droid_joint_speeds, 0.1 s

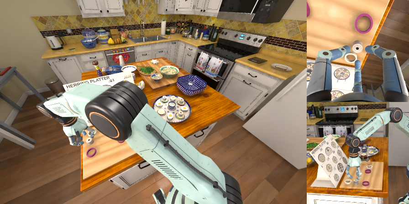R joints -39 39 71 -6 65 -33, 463 378 78, 0 -1 -100, 27 96 -1, 43, tips 0 -30 147, 26 15 147, -26 15 147. Torso joints 276. Base. Camera 45 172 616, 64 -33 -70, -47 -89 0

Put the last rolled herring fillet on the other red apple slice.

[0.01, 0.04, 0.07, 0.00, -0.10, 0.00, 0.69, 0.000, 0.000, 0.000, 0.000, 0.000, 0.000, 0.000, 0.000, 0.000, 0.000, 0.000, 0.000, 0.00]
